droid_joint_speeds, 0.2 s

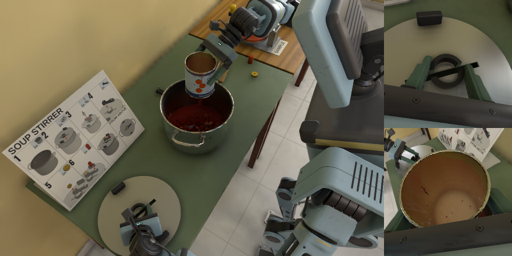R joints 120 37 -77 107 -92 50 10, 542 -4 273, 38 72 -58, 90 -44 3, 100. L joints 37 53 3 91 -89 67 -50, 548 427 30, 56 -57 -60, -71 -70 0, 55. Torso joints 417. Base. Camera 254 633 906, 27 -53 -80, -89 -45 0

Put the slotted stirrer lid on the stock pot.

[0.01, 0.54, 0.09, 0.45, 0.29, -0.03, -0.04, 0.16, -0.01, -0.01, -0.01, -0.02, 0.00, 0.00, -0.02, 0.59, 0.007, 0.000, 0.000, 0.00]
